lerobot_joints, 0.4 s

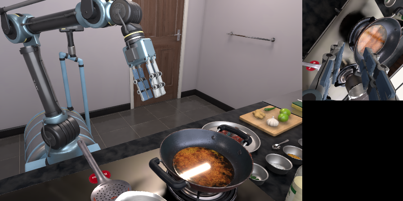R joints -34 -15 79 -9 63 99, 710 257 331, 44 13 -89, 79 42 45, 40. Camera 1246 -51 582, -79 45 -42, 49 87 2
{"j1.pos": -33.6, "j2.pos": -15.2, "j3.pos": 79.3, "j4.pos": -8.9, "j5.pos": 63.5, "j6.pos": 99.0, "grip.pos": 33}

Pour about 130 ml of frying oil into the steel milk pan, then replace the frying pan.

{"j1.pos": -38.6, "j2.pos": -12.4, "j3.pos": 88.2, "j4.pos": -18.3, "j5.pos": 61.2, "j6.pos": 121.8, "grip.pos": 33}
